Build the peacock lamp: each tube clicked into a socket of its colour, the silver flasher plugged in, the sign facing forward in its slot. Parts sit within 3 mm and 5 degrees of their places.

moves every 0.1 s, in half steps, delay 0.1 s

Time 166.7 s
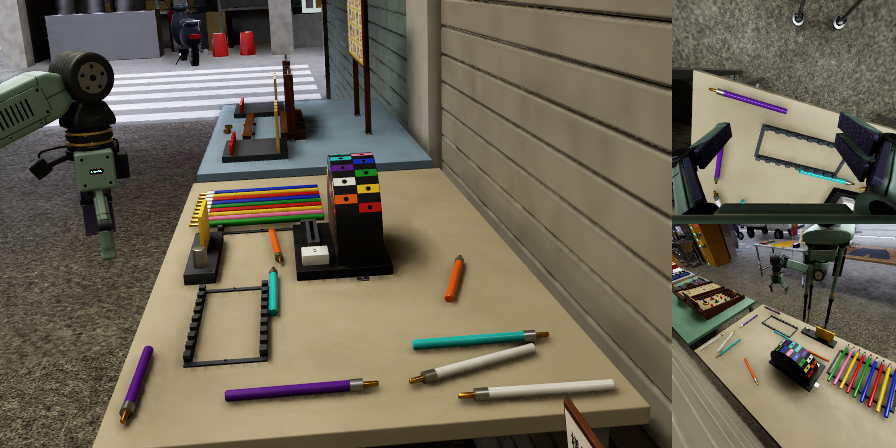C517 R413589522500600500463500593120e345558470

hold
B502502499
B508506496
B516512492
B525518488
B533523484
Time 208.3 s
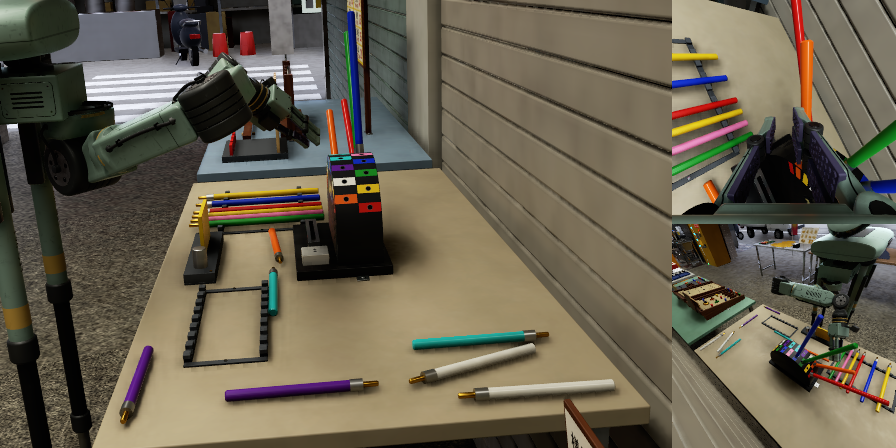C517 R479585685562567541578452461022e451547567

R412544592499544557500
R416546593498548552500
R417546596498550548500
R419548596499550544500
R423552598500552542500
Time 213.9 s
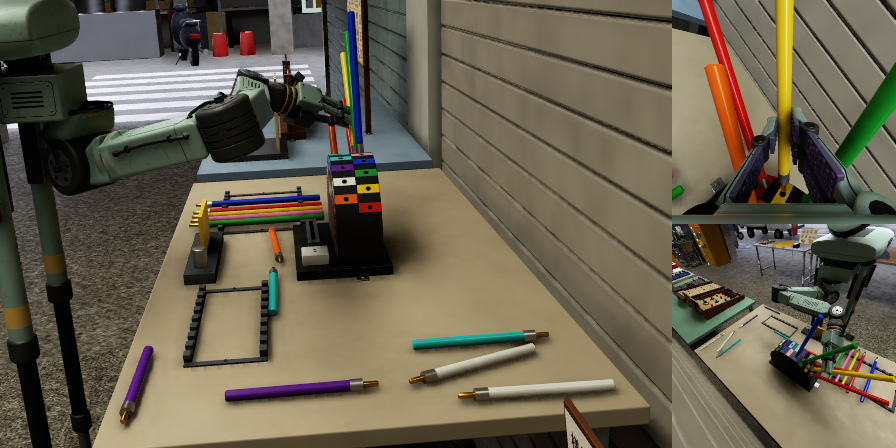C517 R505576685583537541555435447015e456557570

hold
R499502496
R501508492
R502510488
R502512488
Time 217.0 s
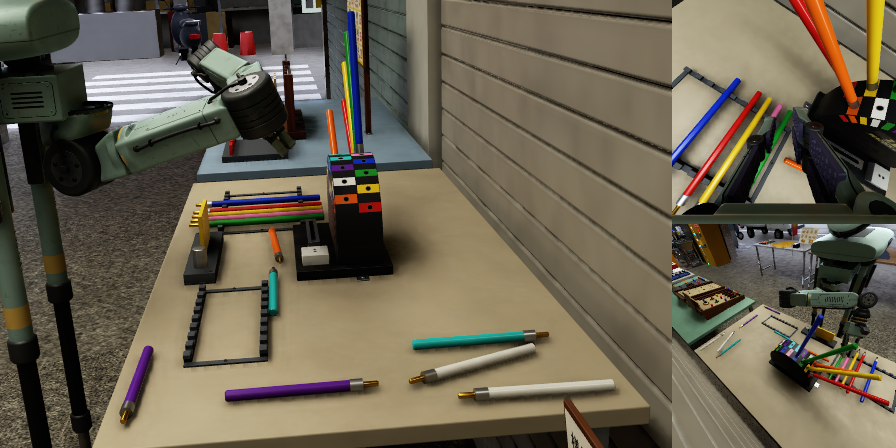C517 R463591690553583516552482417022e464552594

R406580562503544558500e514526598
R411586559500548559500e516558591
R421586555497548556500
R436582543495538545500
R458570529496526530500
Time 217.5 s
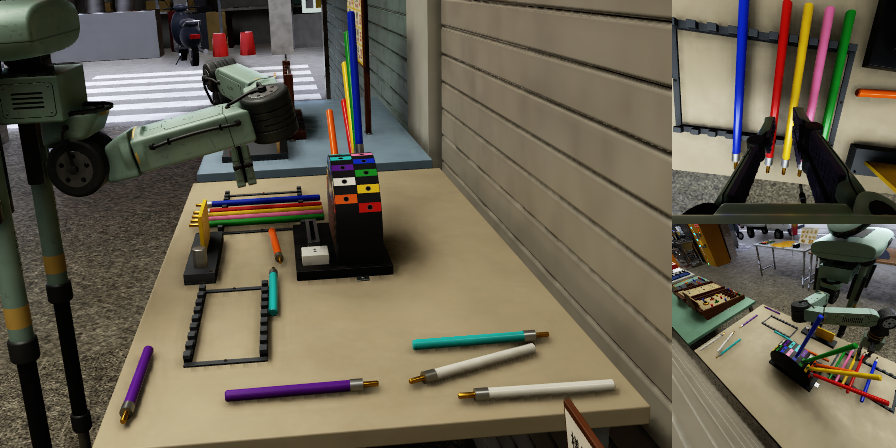C517 R440613705510599502518500402022e467560619

R478552515498514516500
R492532504
R498516499
R500506500
hold
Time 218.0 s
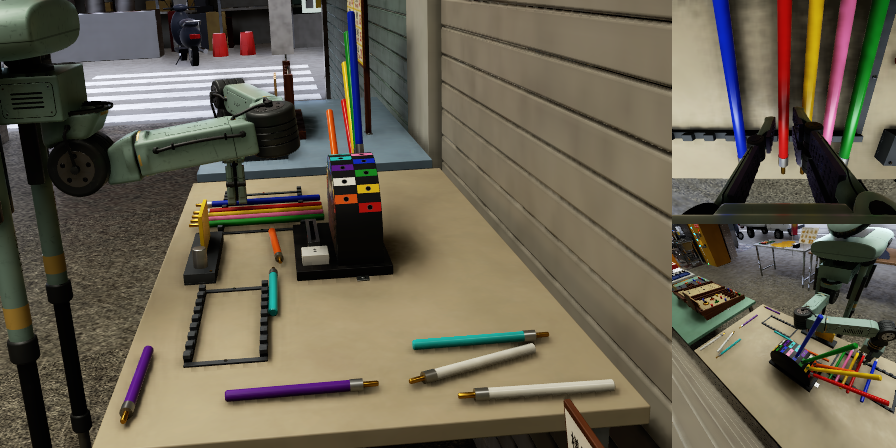C517 R436623708500600500509500400022e468568624

hold
R502508501
R502520501
R500532500500502500500
R500534500
R500526500
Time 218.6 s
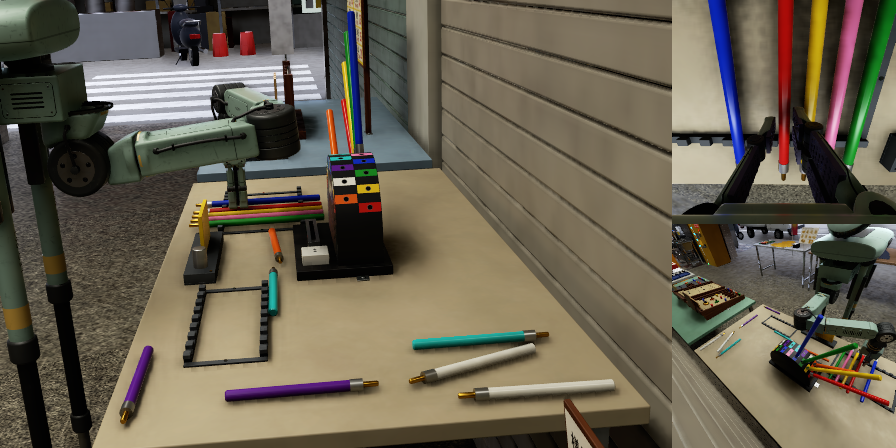C517 R436626708500600500509500400022e468570624

R500512500500500500478
hold
R500502500
hold
hold
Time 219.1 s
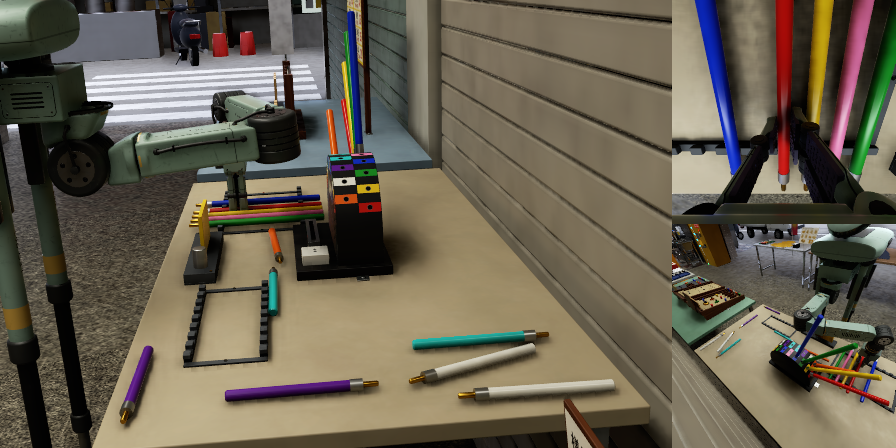C517 R436630708500600500508500400015e468571624

hold
R500498500
R500482500
R501460498
R499432485501502498500e499468485
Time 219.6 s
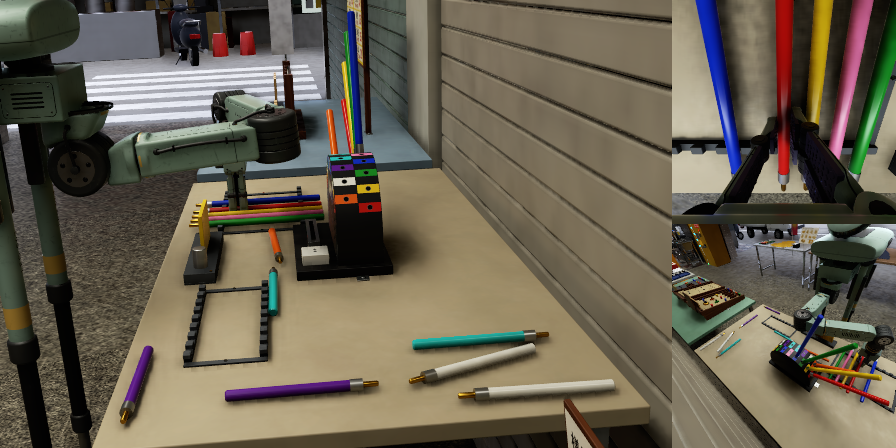C517 R436629708500600500508500400015e468571624

R498414465500504494500e498460476
R499408438500512489500e495446454
R501408413498520487500e491434431
R507414396497526484500e488440415
R511424391497528484500
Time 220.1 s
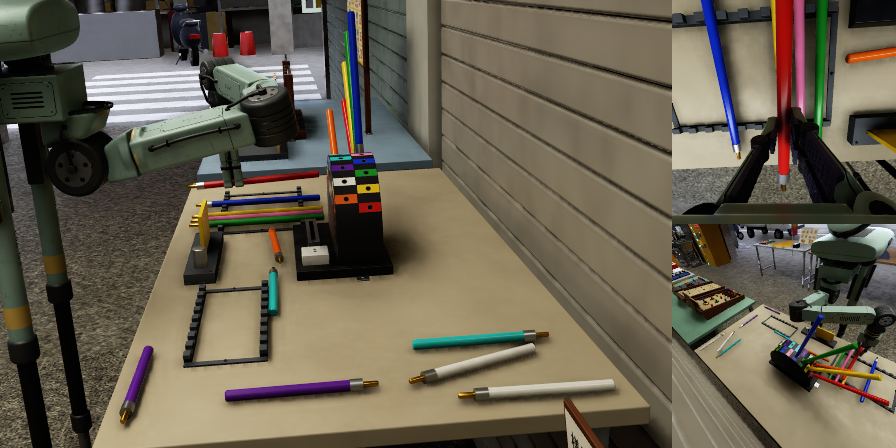C517 R436608696507600500500500400015e467559614

R519432388500530483500
R524438385500530483500e460442381
R530444381502528484500e443442369
R537448379502528484500e437464367
R542454381502528484500e431482371
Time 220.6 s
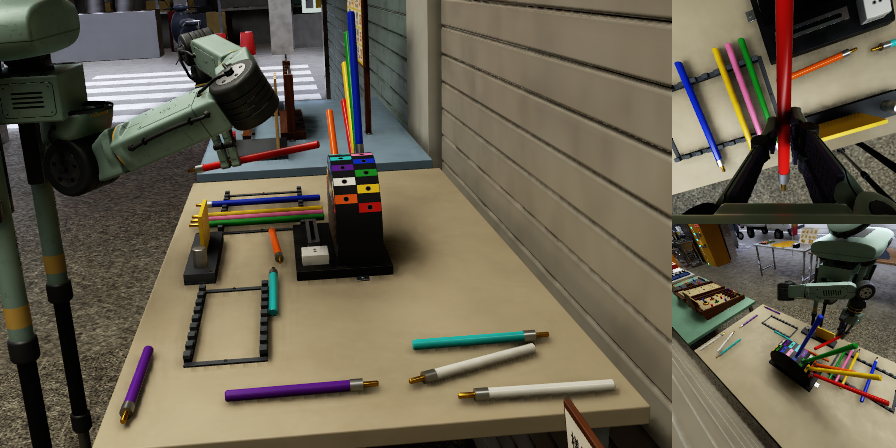C517 R441590667522598498475504403015e458545585

R549460381502526484500e414484372
R553466381502526484500e402490371
R558470380504526482500e391498384
R563474382504528482500e388506396
R568480386505528480500e387506413
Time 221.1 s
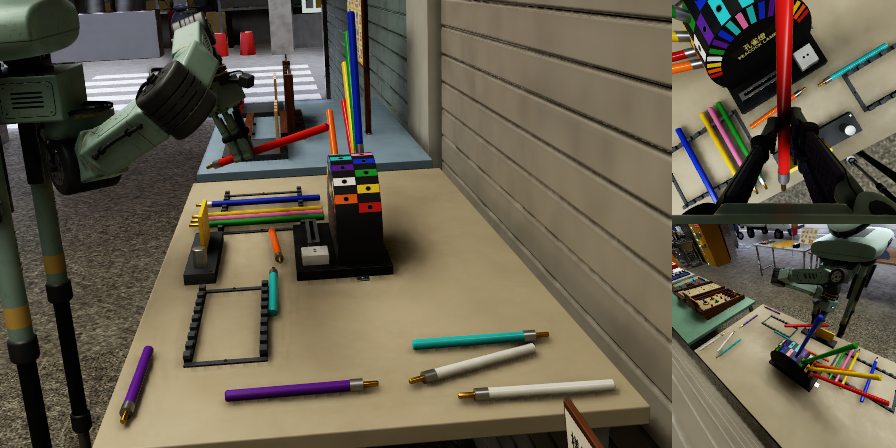C517 R453580636535593495454512412015e435543551

R574484388506528479500
R580490390506528479500e417532441
R585498394506528479500e414516454
R590502398506528477500e424514464
R593506401508530473500e449530471
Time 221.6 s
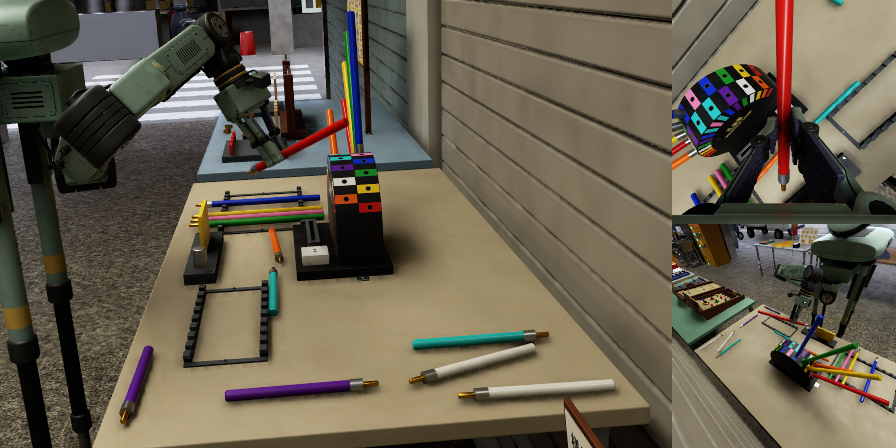C517 R472577608549587489437526427015e410548533

R599514406508530471500
R605522414511532468500
R606528423512532466500
R610538437515532465500
R602544458513528469500
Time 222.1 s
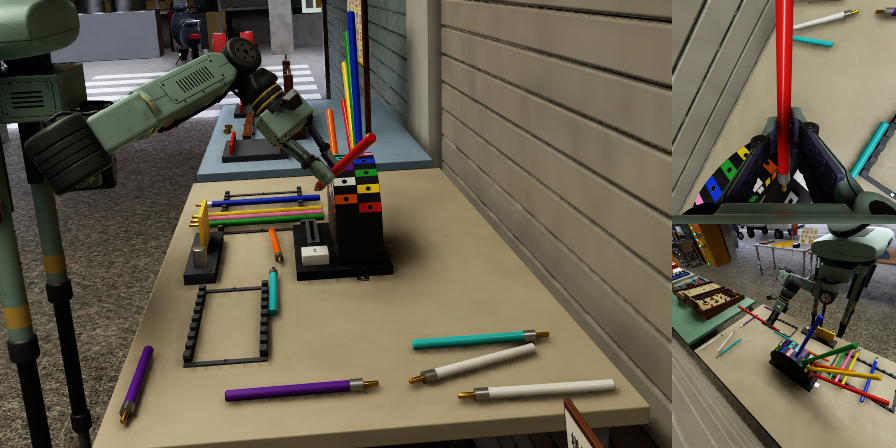C517 R498581584565574481429548449015e403557528

R573542486511520476500
R542532508505510487500
R518520521502504494500
R505514523
R499508515
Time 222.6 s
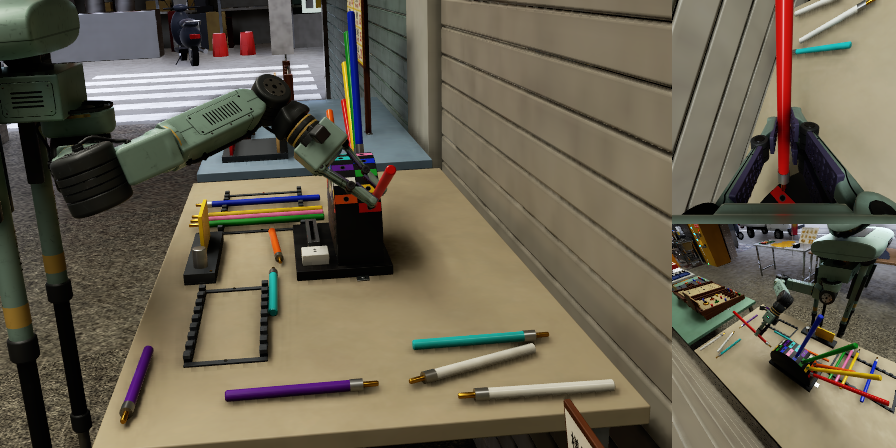C517 R514589580573564475432563463015e410566529

hold
hold
hold
R499502508
R499506515
R500508519
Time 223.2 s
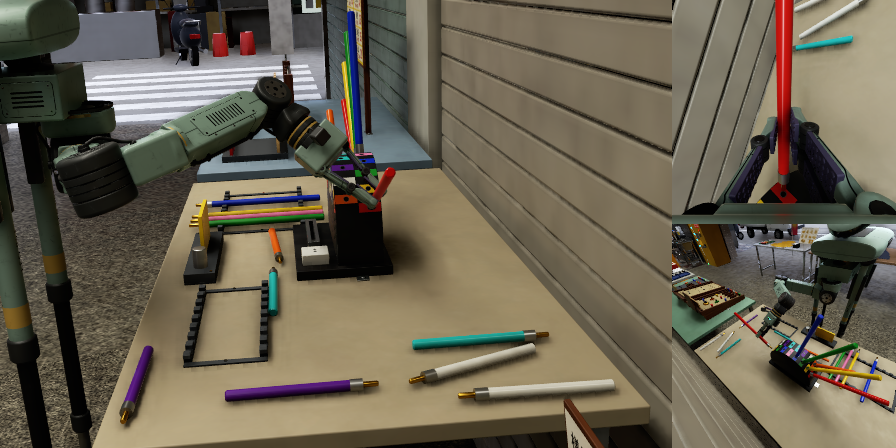C517 R513590583573564475432563464015e412566529

R498508516
R497510520
R499514527
R500516536502496501500
R499514533504494501500
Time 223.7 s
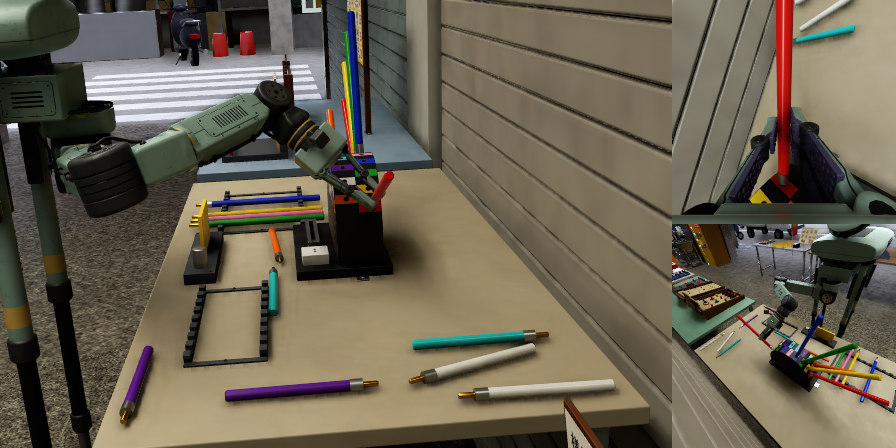C517 R513593588573564475432563463015e416567531

R498506516502496501500
R501500498500500500500
R503500492
R502500494
hold
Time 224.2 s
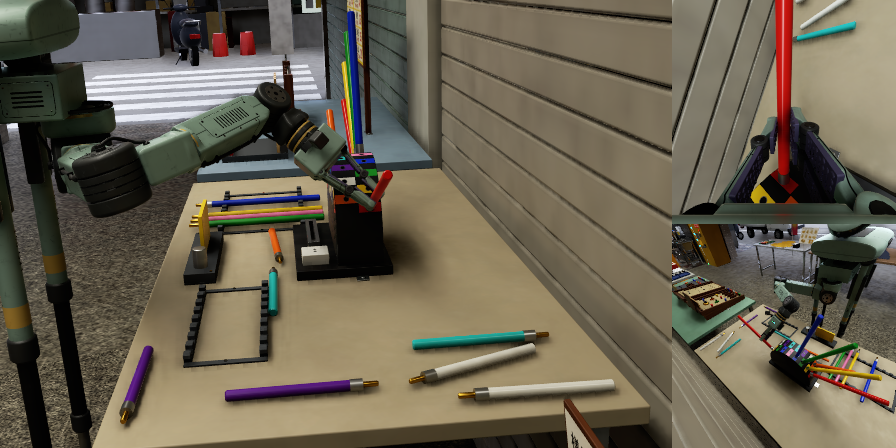C517 R513593589573563475432564463015e416567531

hold
hold
hold
R502498494
hold
hold
R503500499
R502502501500500500511
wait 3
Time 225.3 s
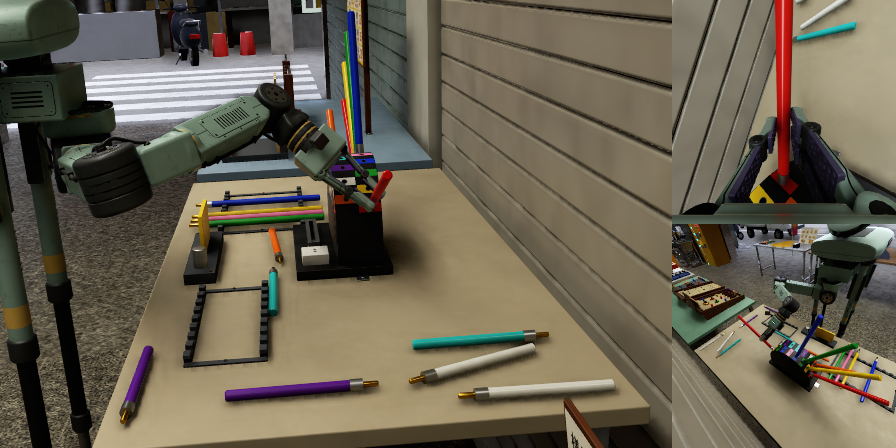C517 R513594589573563475432564463021e417567531

R497498501
R485488505
R470476506502500501500e486482497
R455472495506504502500e472486490
R447478475513512505500e457496483
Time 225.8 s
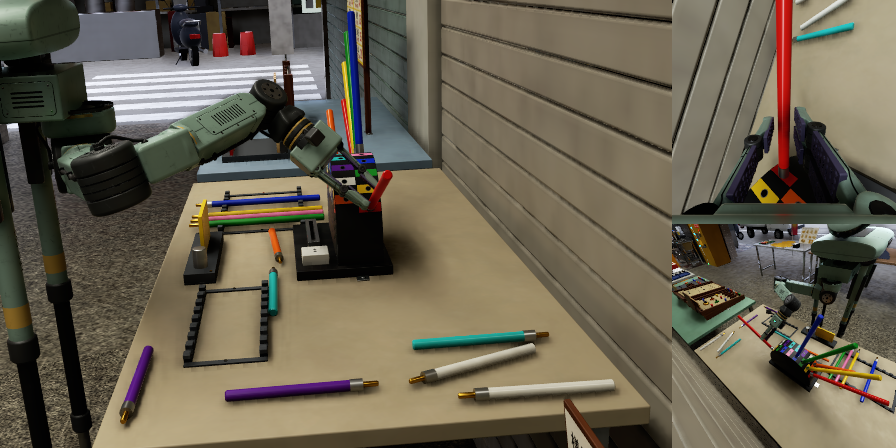C517 R510591590573564475432564463026e416566531

R444498437528528512500
R441514403542544519500
R447526381547552523500
R457530372544556524500
R469534368540558525500
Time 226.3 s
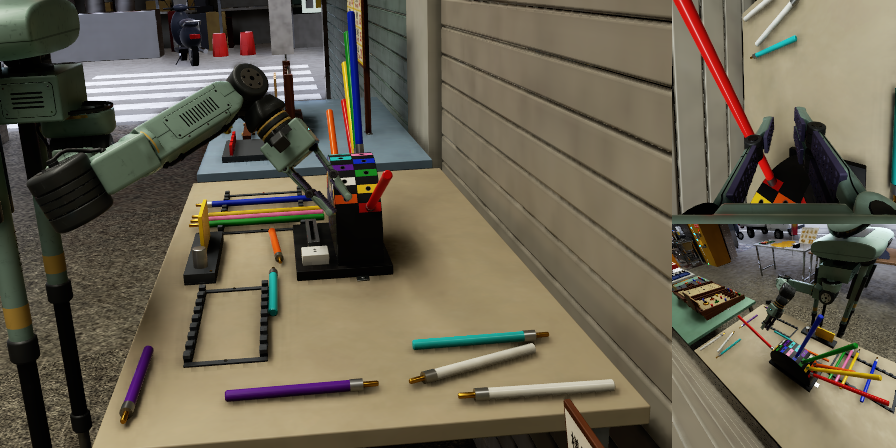C517 R496591573558578476420560500026e401571525

R478534367536558524500
R484536367532558522500
R489536371529558519500
R491542369529560519500e492484499
R495544371527562518500e504472501
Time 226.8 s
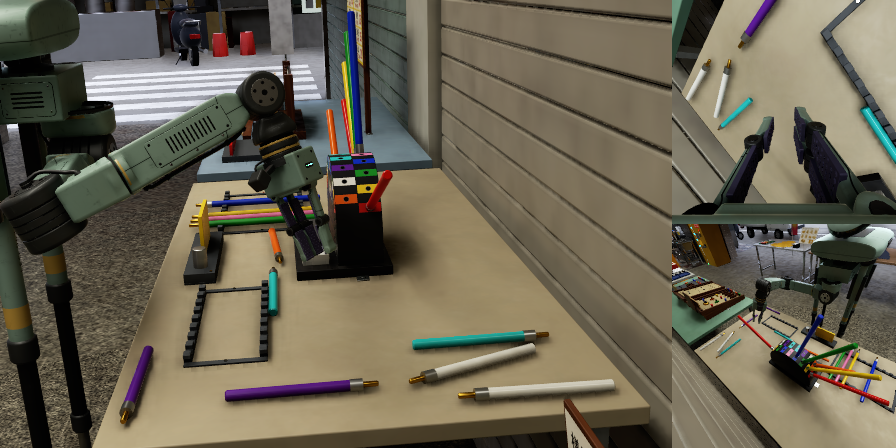C517 R490600539530594482426535558026e392577523

R496544373523564519500
R497548378523564519500
R498554380521564518500
R496560386517562517500
R496558411509546512500
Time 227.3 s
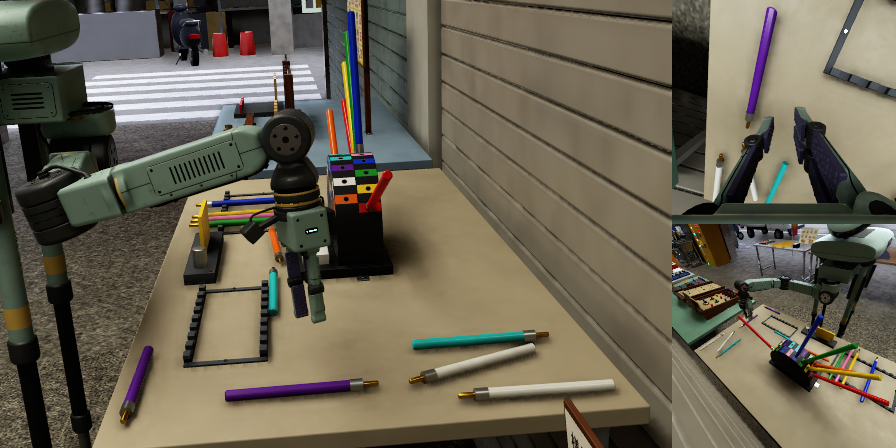C517 R489612506506600496468506594026e399575524

R497550442502528505500
R499540468
R502528488498504499500
R503514499
hold
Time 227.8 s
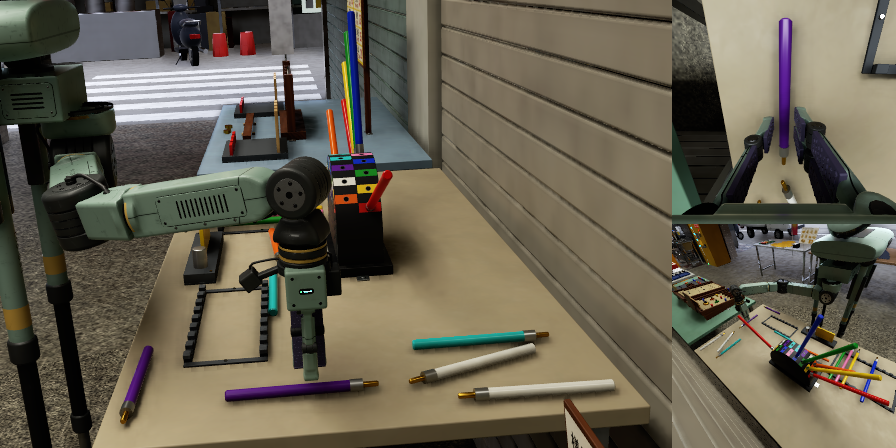C517 R488624492500600501491499600026e405578526

R500500500
hold
hold
hold
R502508501
R501518503499500502500
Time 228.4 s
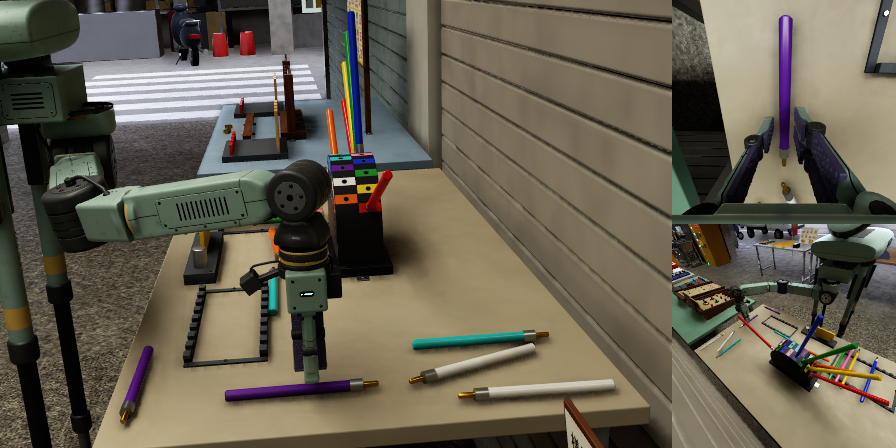C517 R488625492500600500491500600026e405578526

R501530503
R502534501
R500526500
R500514500500500500474
hold
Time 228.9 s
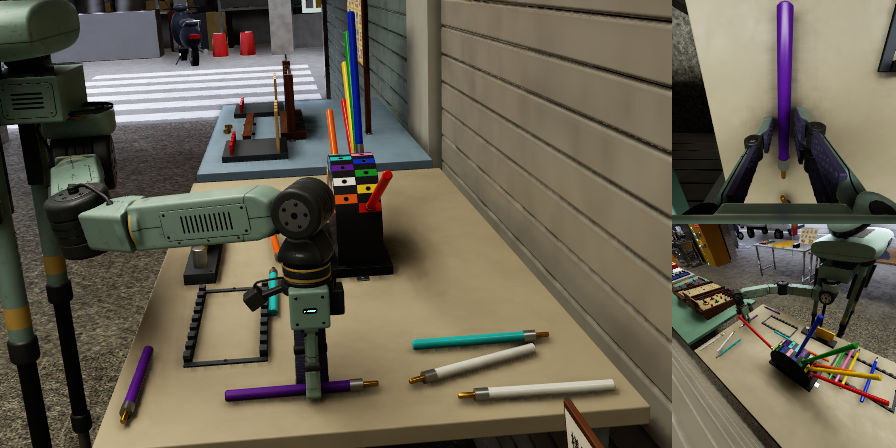C517 R488631492499600500491500600026e405581526

hold
hold
hold
hold
hold
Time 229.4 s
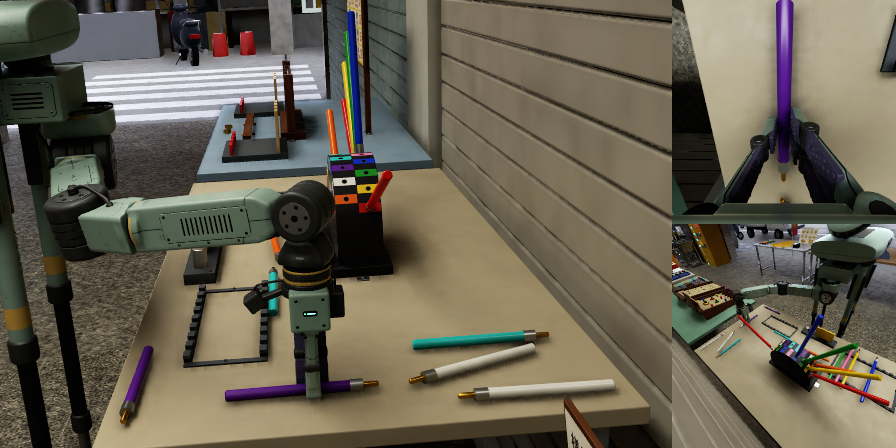C517 R488632492499600500491500600015e405581526

hold
R500498500
R500482500
R499462504503496499500
R498434518507476498500
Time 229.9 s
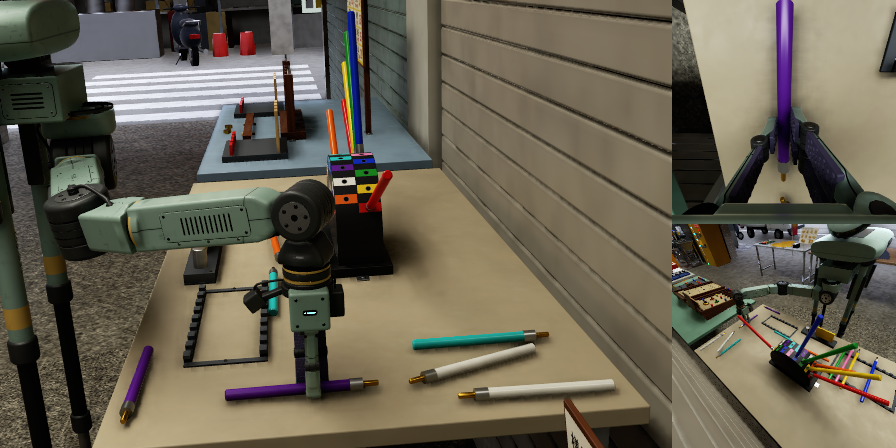C517 R488631492499600500491500600015e405581526

R497416537514454497500
R496412552519436494500e496446501
R494416559522426491500e487434502
R491424561522420487500e482432502
R491432561523420483500e482446504
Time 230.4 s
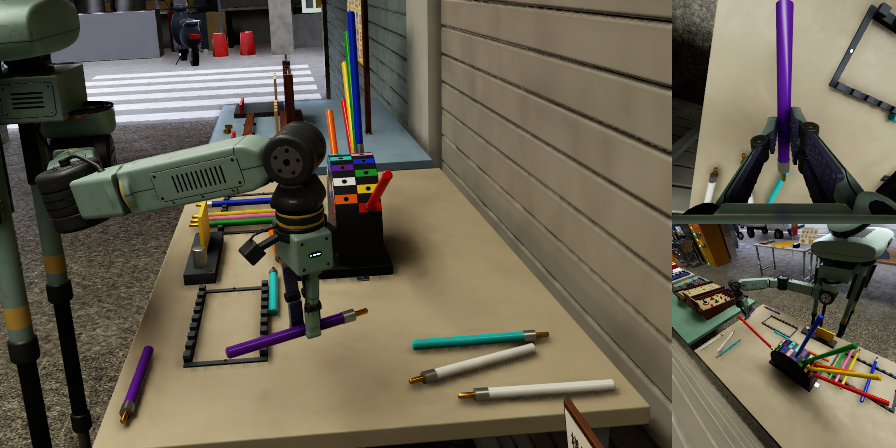C517 R487611502502599512450490586015e404569526

R489434566522420480500e482454502
R489432573523420478500e482464504
R487434578522422474500e480464503
R488436581521424471500e480474501
R487436584520426469500e481484500
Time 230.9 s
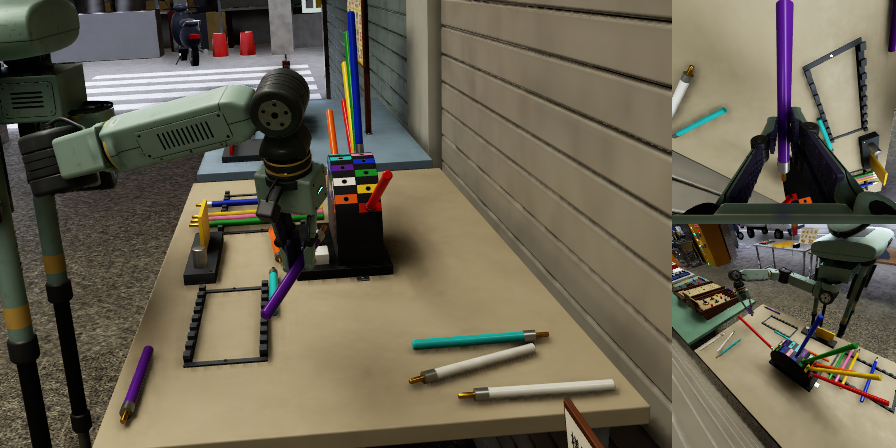C517 R485593520504595532405493530015e399557527

R487436591521426465500e481488500
R487440595522430463500e484500496
R489440602520430461500
R488444604517434457500
R489448609517436453500
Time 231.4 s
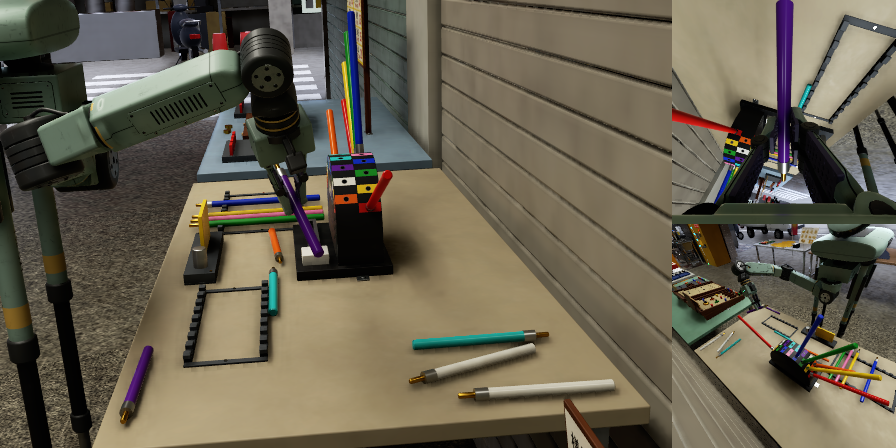C517 R481577544506586551409525468015e394555526

R492450612518440449500
R494454617517440447500
R498458618516444444500
R500462623515448441500
R503466622511452440500
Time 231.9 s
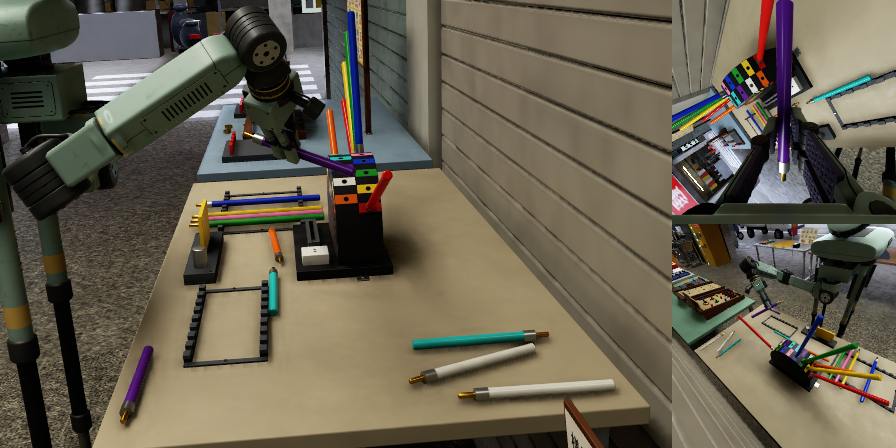C517 R479564573511575566458563435015e396566525

R504470625510454438500
R508476626509458433500
R513482624507462432500
R516486627504462429500
R519488624502466429500
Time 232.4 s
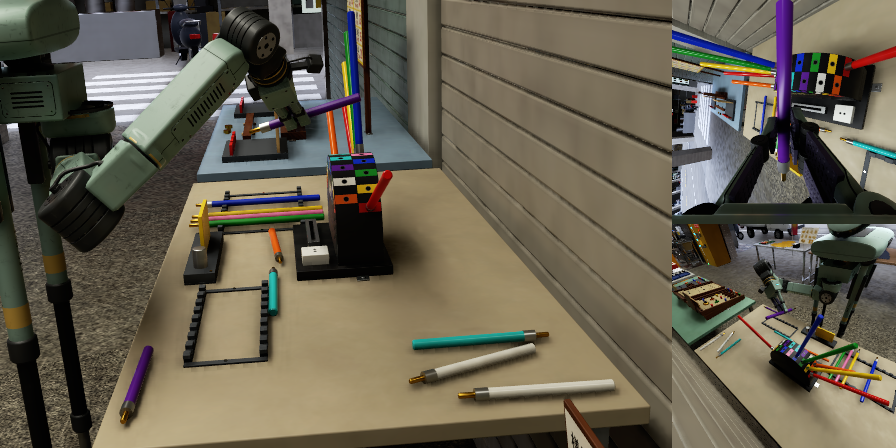C517 R481557605521561576526572435015e407578527

R524494623502468424500
R526498618498472423500
R529504615493474423500
R534508614490476422500
R540516614487478423500
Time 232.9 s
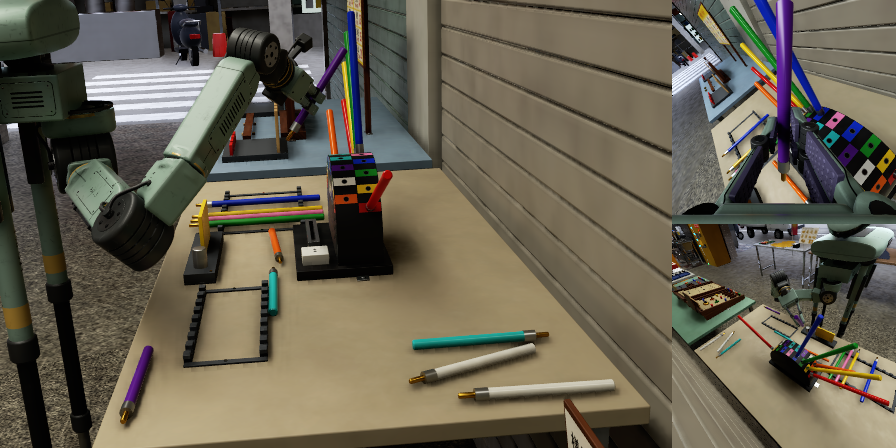C517 R487556636533545583580533450015e423589534

R543524611485482429500
R536528583487488447500
R525528549490494469500
R514526515495498485500
R506522500
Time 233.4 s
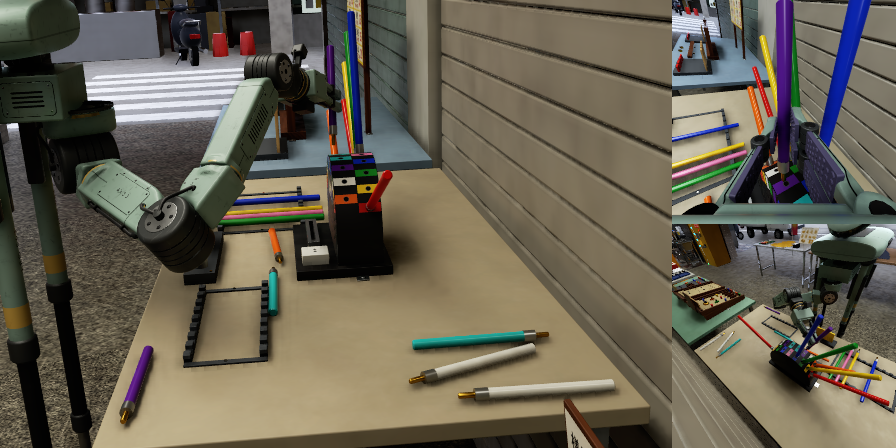C517 R495562659542535584591482462015e435593544

hold
R501504498
hold
hold
R501508498
R499514496
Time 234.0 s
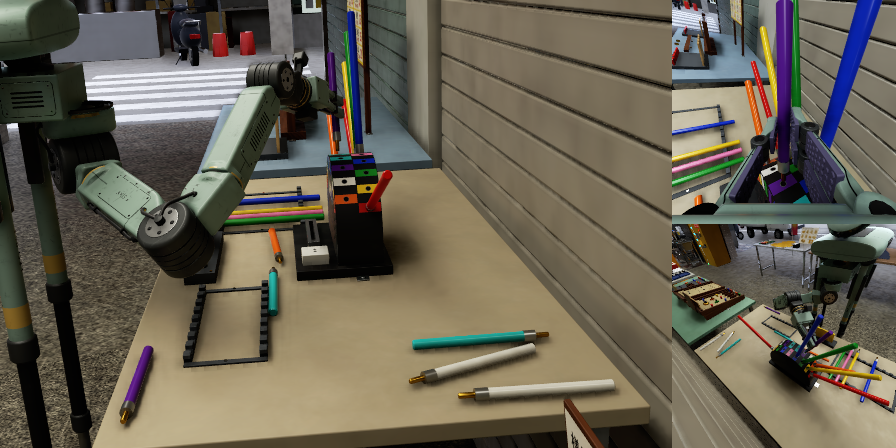C517 R496565659543535583590480462015e434596544

R500516494
R500516494
R501522490
R502526488
R503530486497502503500
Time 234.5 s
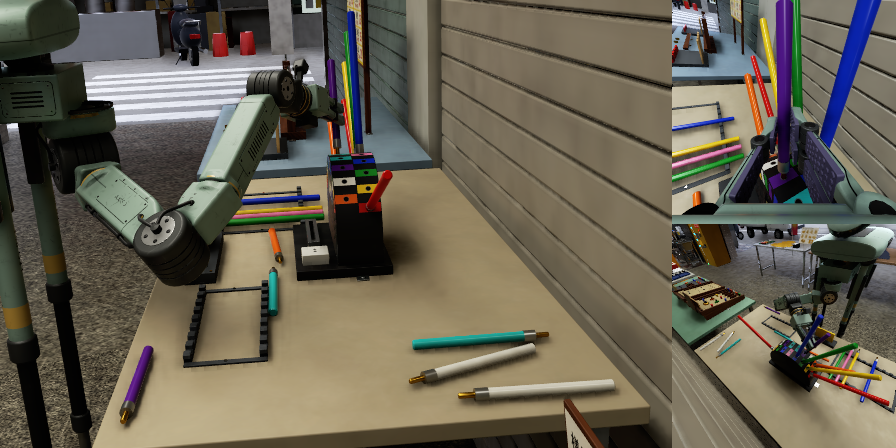C517 R496569658543535583590479462015e432599543

R502528488494502504500
R501510496497502503500
R501498503499500502500
R501494504
hold
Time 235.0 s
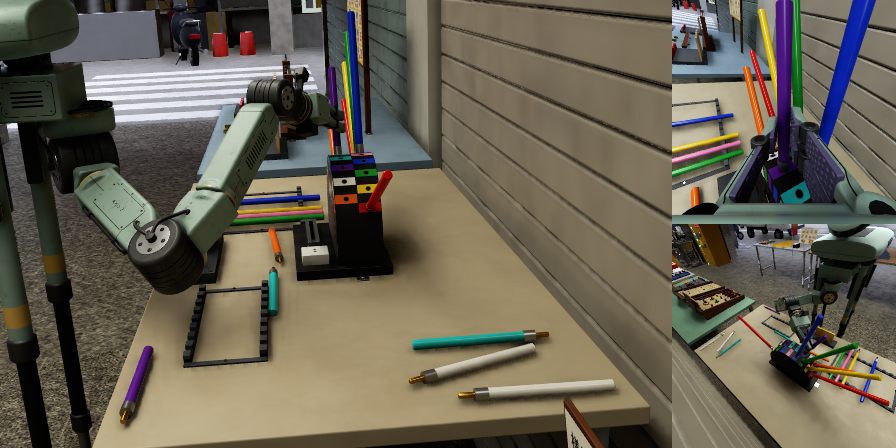C517 R496572656543535583590480462015e430602542

hold
R500498500
R500500500500500500511
hold
hold
hold
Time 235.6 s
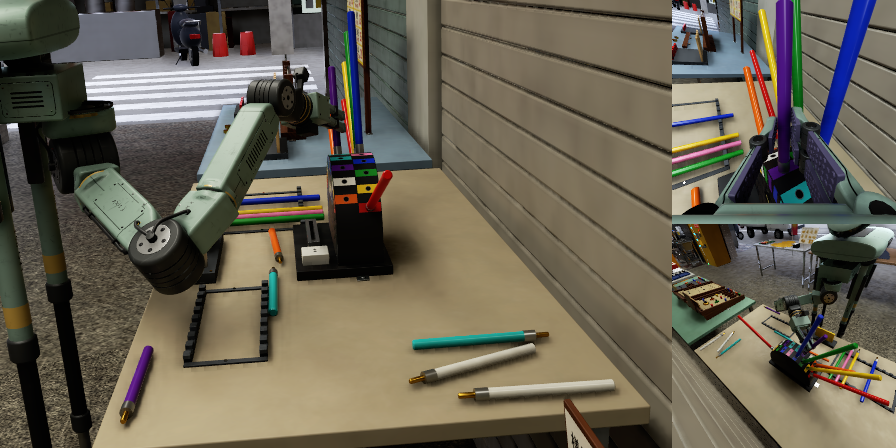C517 R496572656543535583590480462020e430602542

R499500497
R492494482
R482488468
R465490468497502508500
R447500481492504516496
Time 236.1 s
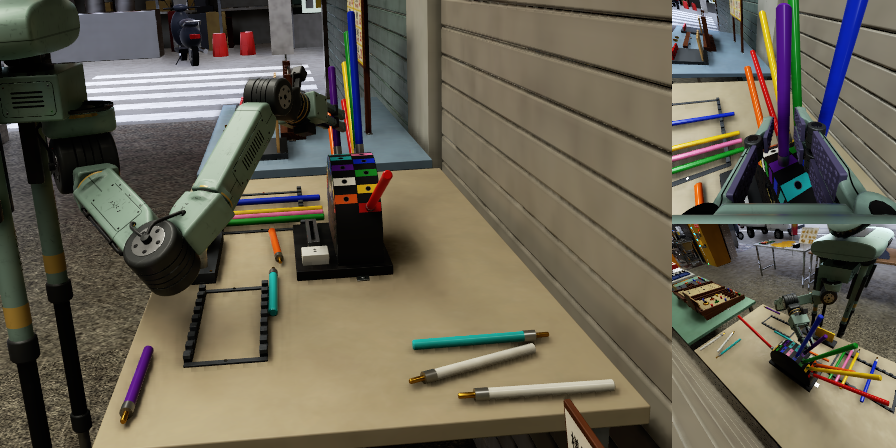C517 R495571653543535583590480462026e428602541

R425522507483508536500
R409540533474516554500
R403552557468522561500
R406558568466526560500
R412560573468528554500
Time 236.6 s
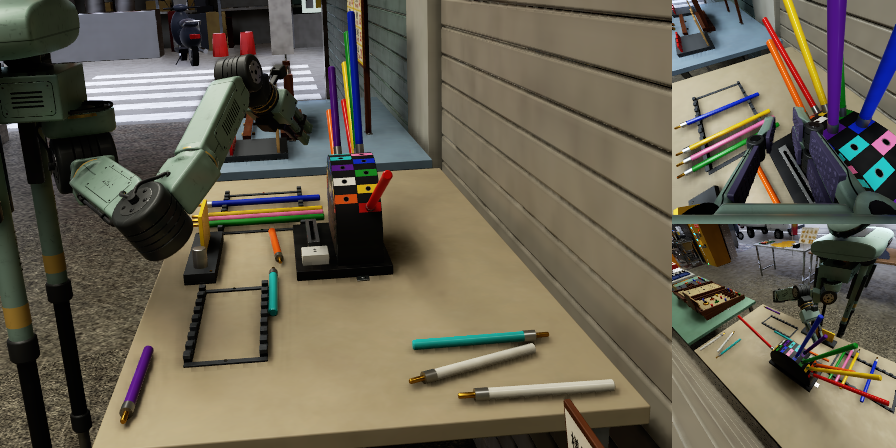C517 R475577657535562570588504453022e430582538

R417562579469532551500
R419566584469536546500
R423568585467540544500
R427572586467546539500e582434669
R434574583464550534500e584488681
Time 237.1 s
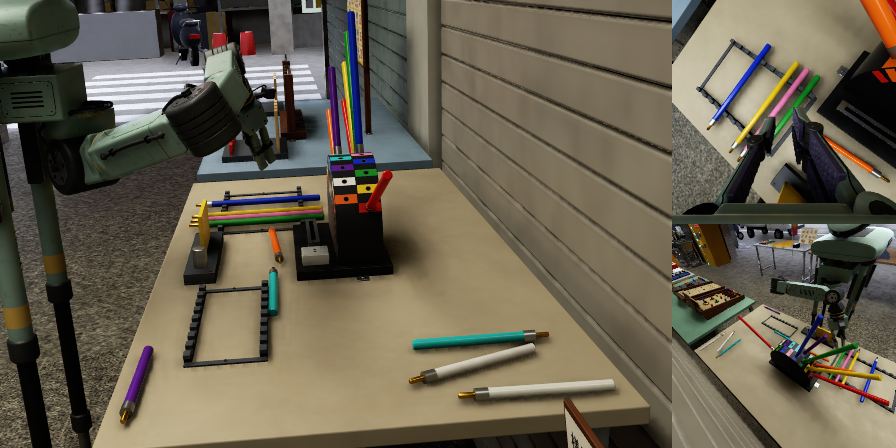C517 R453594678517590540563521425022e449548564

R437582581463556533500e572512691
R443584575462558529500e543506681
R455580560470550519500e522506642
R469570540480536510500
R484552520492520506500
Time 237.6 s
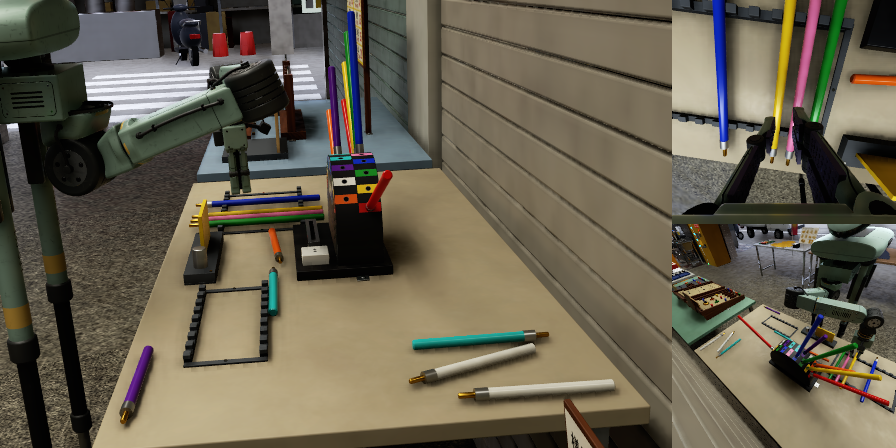C517 R438615697502600504517504402022e464547608

R494534506
R499516502
R500504500
hold
hold
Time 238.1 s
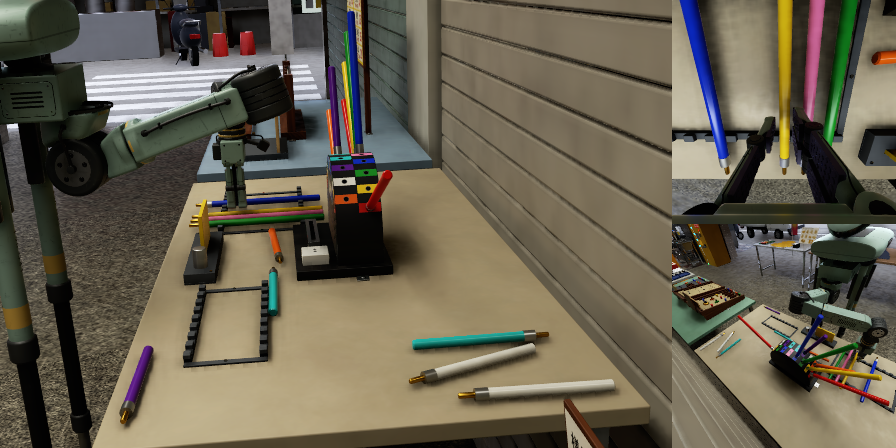C517 R436623700500600500508500400022e465550615

hold
R500510500
R501522498499500497500
R501532498
R500534500
R500526500
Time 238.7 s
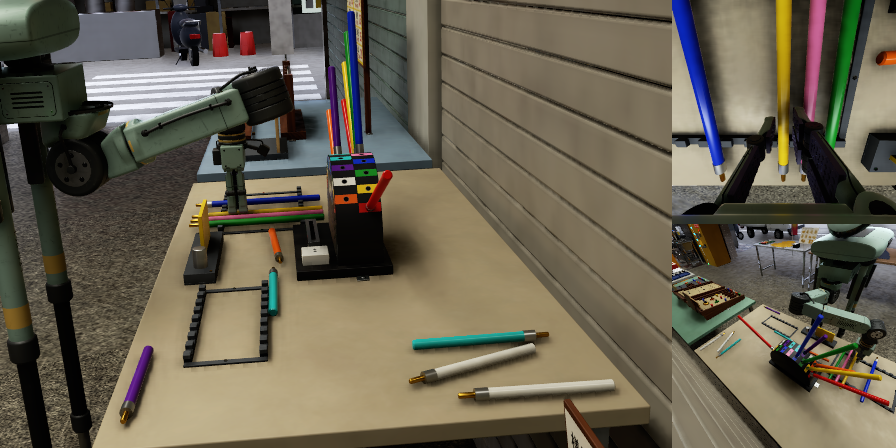C517 R437627700501600500508500400022e465551615

R500514500500500500478
hold
hold
hold
hold
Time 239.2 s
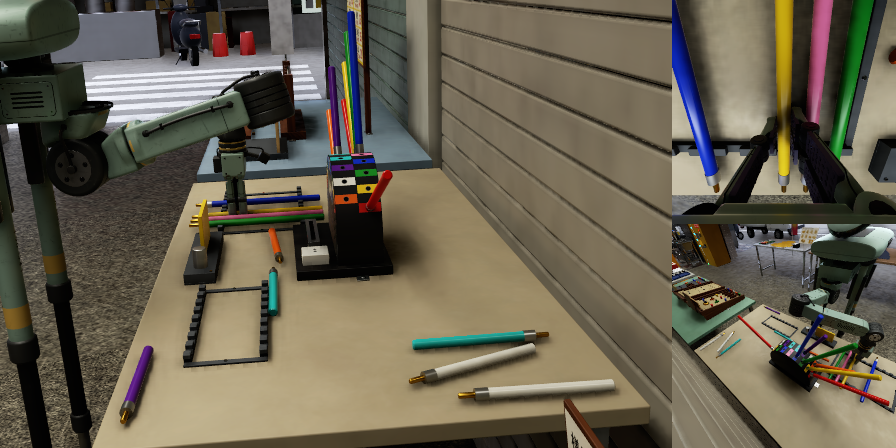C517 R436630700501600500508500400015e466553616

hold
R500496500
R500480500
R501460498
R499436485501502498500e491472478
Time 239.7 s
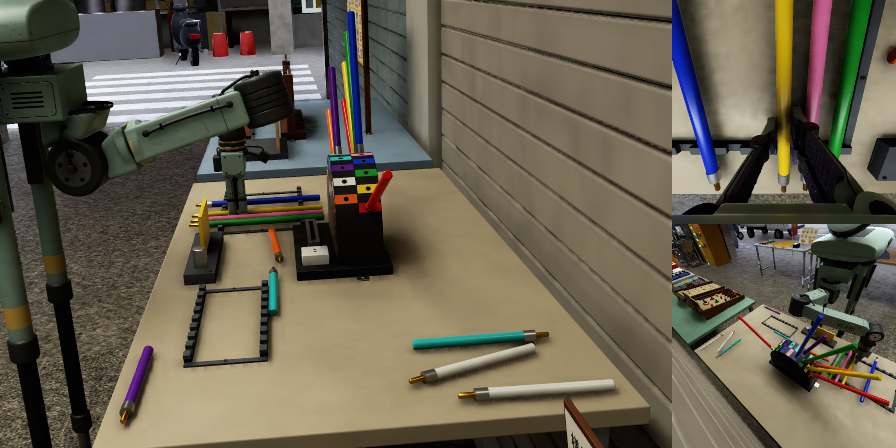C517 R436629700500600500508500400015e465552616

R497420467500506494500e496486463
R500410441500512487500e495490443
R504406418500520483500e491490429
R511410404500526481500e479474416
R517418400501528479500e465456407
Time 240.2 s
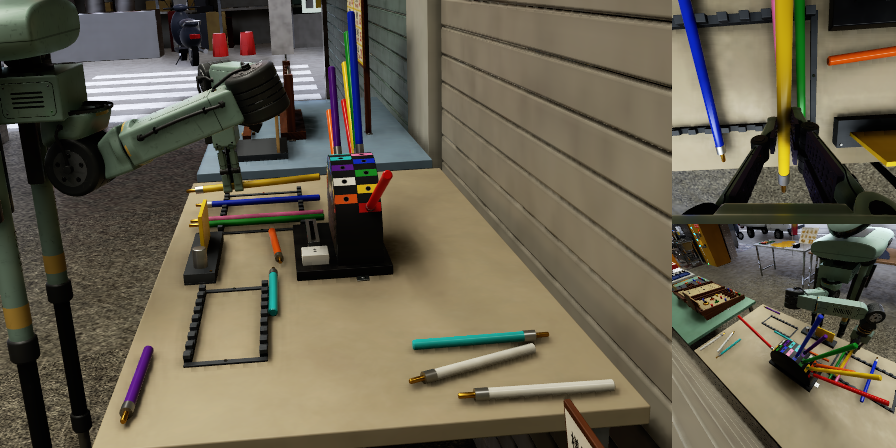C517 R436608688509600501500501400015e463547603

R524420396501530479500e454454397
R530424392501530479500e449466393
R538432395500528481500
R545434391501526479500
R554438392503526480500e425490388
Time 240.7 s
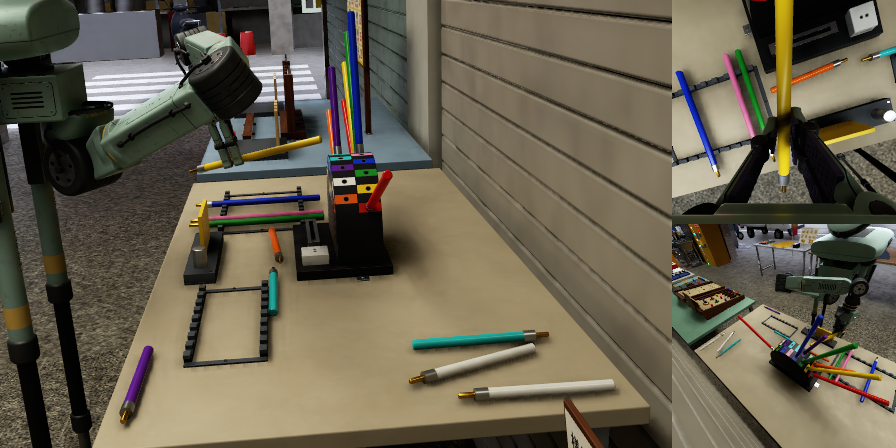C517 R443588662526596499476505403015e452539577

R557444393503528480500e426500399
R565450396501528479500
R569456397501528479500e420504420
R577460398500528477500e409494427
R581464397501530475500e420500439
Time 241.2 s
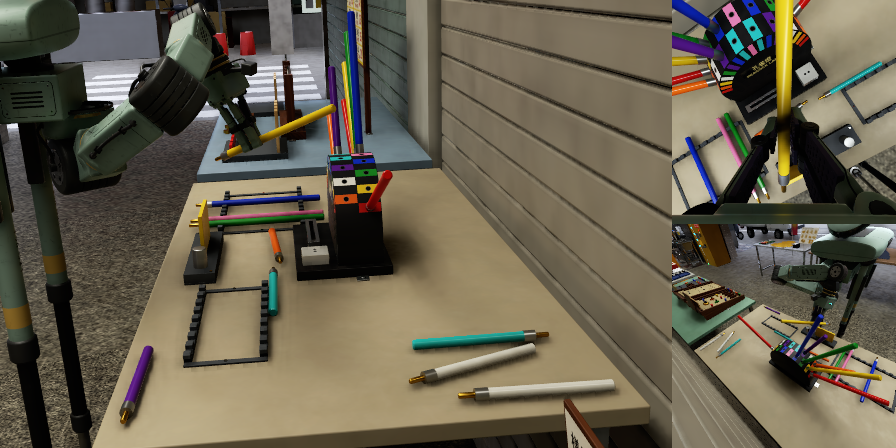C517 R458574635542590493455514412015e433540551

R586470401501530475500
R592478403499532472500
R597484407498532470500
R600490410499532466500
R604498418502532465500
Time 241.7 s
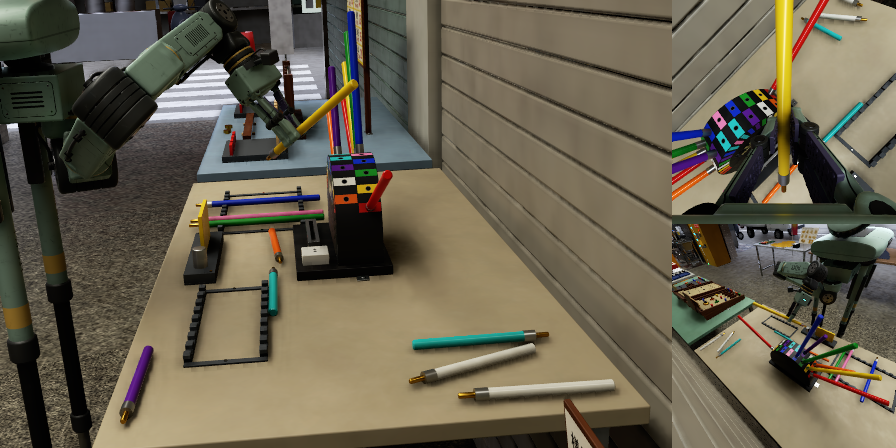C517 R481567609558579480438527427015e418542539

R609508422501534460500
R608520435500532460500
R600530451498526463500
R572532477499516474500
R540530501499506485500
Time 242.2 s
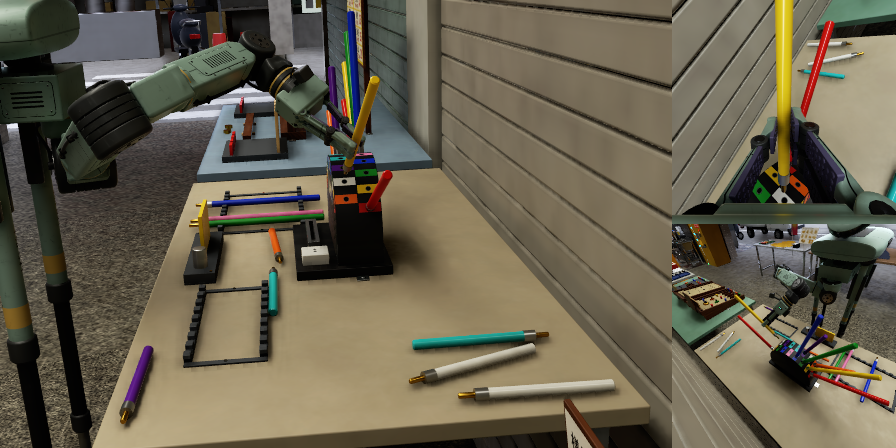C517 R508570590572558461432548445015e418546537

R516524514498502493500
R505520517499500497500
R500510511
hold
R499500502
